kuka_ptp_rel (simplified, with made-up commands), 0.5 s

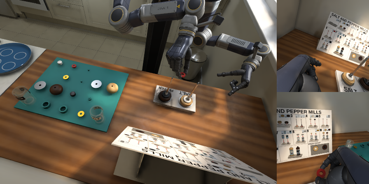R joints -18 62 -62 80 9 -102 116, 505 156 1055, 27 38 -89, 81 -58 1, 9, tips 16 31 124, 15 64 125, 7 44 67, -10 41 60, -22 40 54. L joints 79 15 -18 84 71 -93 -11, 403 391 950, 30 -81 -50, -94 -34 0, 72, tips 15 12 123, 15 -106 124, 6 -44 74, -10 -40 66, -22 -39 59. Torso joints 652. Base. Camera 928 48 1463, -57 -8 -82, -24 97 7

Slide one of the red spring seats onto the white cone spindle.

R: PTP_REL {A1 -3.87, A2 0.96, A3 0.37, A4 -4.83, A5 -0.19, A6 1.57, A7 1.37}
R: GRIP(0.0)
R: SET_thumb({thumb_x -0.1, thumb_y -2.5, thumb_z 1.0})
R: SET_index({index_x 0.1, index_y 2.5, index_z 0.8})
R: SET_middle({middle_x -0.9, middle_y 0.1, middle_z -0.3})
R: SET_ring({ring_x -0.2, ring_y 1.0, ring_z -0.4})
R: SET_little({little_x 0.5, little_y -0.6, little_z 0.0})
L: PTP_REL {A1 0.00, A2 -0.03, A3 -0.01, A4 -0.05, A5 -0.02, A6 0.03, A7 -0.07}
L: GRIP(71.8)
